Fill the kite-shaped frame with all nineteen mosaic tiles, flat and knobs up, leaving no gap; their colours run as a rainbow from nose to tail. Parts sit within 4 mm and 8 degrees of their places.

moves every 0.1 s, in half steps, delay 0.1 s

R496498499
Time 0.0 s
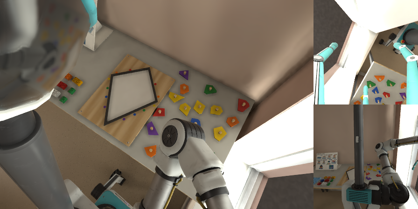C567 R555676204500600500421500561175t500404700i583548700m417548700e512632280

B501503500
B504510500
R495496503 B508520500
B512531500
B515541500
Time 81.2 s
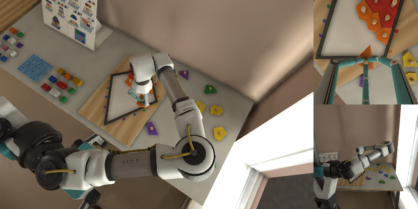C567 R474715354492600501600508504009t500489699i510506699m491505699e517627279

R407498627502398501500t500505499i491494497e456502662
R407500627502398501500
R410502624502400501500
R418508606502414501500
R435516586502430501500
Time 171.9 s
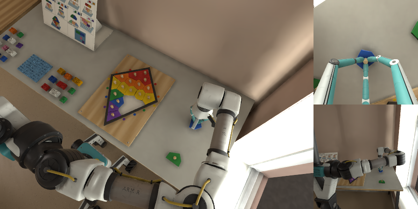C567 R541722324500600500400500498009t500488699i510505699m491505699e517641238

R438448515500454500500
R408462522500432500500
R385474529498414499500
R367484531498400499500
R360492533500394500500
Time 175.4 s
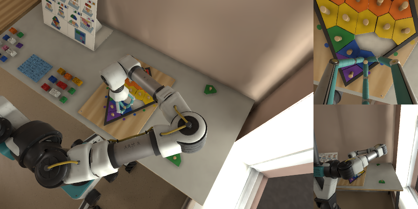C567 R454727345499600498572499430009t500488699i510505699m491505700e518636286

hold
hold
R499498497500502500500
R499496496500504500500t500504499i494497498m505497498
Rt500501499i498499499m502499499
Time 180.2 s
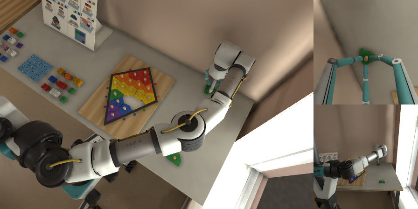C567 R567723372506600507401506488022t500483700i515508699m485509700e518641289

hold
R497508501
R497520501
R497530501
R497530501t500504500i498499500m503498500
R497520501t500506500i496498500m505497500
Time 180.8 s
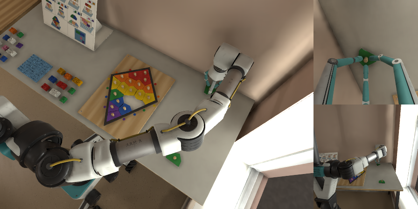C567 R567727372505600507401506488021t500484700i515508699m485509700e517643290

Rt500506500
Rt500506500i496498500m505497500
Rt500506500i496498500m505497500
Rt500502499i498499499m502498499
R496498499t500506497i493496497m507495496
Rt500507496i491494496m510494495
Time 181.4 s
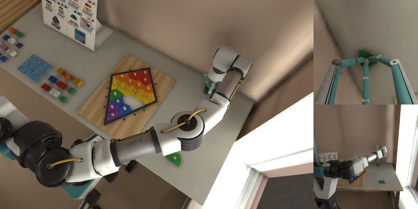C567 R567729372506600507401506488010t500490700i511507699m490506700e517644290

R496494499
R496480499m509495497
R496464499i491495497
R491448497500496500500
R480440496500488500500
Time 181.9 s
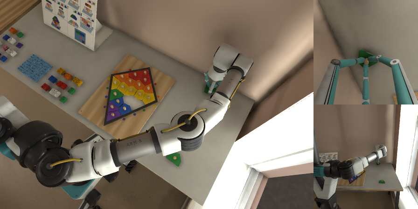C567 R566725372505600507401506487009t500491699i511506699m490506700e517642289

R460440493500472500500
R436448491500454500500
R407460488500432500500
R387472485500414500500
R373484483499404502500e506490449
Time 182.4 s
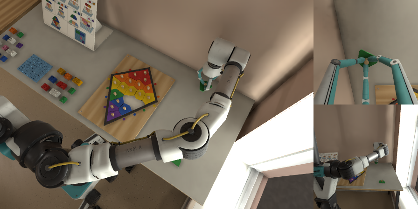C567 R552715370503600509413507452009t500491699i511506699m490506700e519637280

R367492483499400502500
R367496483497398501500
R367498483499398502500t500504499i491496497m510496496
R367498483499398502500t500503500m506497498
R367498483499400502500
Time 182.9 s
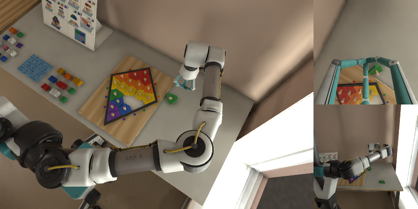C567 R524714367497600508469507405000t500495698i506503698m495503698e520636272

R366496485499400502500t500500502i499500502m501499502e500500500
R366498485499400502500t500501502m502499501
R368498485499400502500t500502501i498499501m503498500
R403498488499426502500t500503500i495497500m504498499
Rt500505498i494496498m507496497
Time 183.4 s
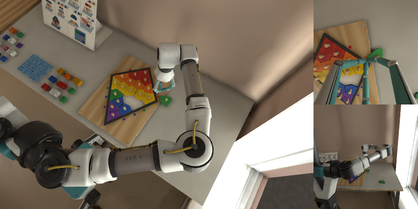C567 R497714364492600504539506408000t500495700i506504700m494504700e520636274

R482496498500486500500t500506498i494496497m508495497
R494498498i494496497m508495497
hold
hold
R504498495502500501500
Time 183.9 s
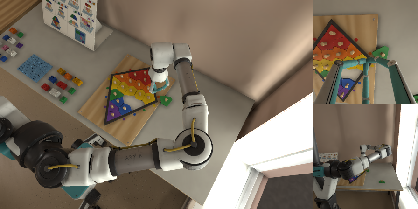C567 R495714363492600503545506411000t500496700i505504700m495503700e520636274

R514498490504500501500t500500499i498499498m503498498
R532496479508500503500t500492499i505503499m495503499
R549496468511500506500t500487500i509505500m490506500
R560498461515500507500t500489500m491505500
R560502461515500507500
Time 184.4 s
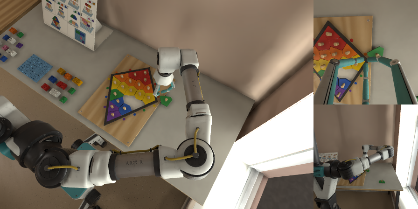C567 R502714359489599509545513411018t500484700i513508699m487508700e520639264

R548520470513500506500i502501500
R532536479
R516534489
hold
hold
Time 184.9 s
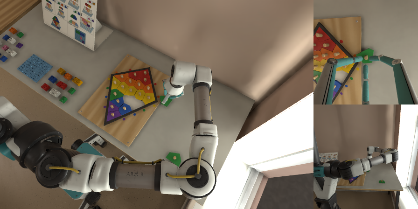C567 R509720355486598514544519412022t500483699i515509700m485509700e520643256

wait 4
R497498501
hold
hold
R498498499
hold
hold
R496516501
R491532503
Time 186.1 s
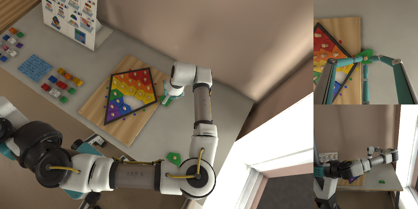C567 R509720355486598514544519412022t500483699i515509700m485509700e520643256

R490542505
R490538505e501510504
R493522502e501504504
R496510501
hold
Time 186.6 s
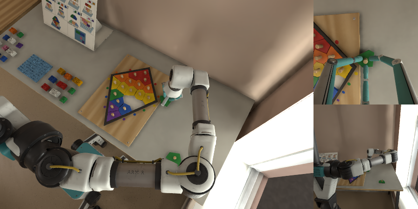C567 R508728356486598514544519412022t500483699i515509700m485509700e521645257

Rt500502500i498498500m503499500
Rt500504500i496497500m505497500
Rt500504500
Rt500504500i495498500m504497500
Rt500504500i495498500m505497500
